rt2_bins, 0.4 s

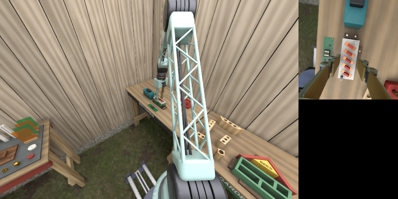R 680 -470 87, 0 0 -100, 0 -100 0, 57. Base. Camera 49 157 740, 63 -49 -60, -61 -79 0

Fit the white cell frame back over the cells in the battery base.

0 128 128 125 128 128 128 186 128 128 128
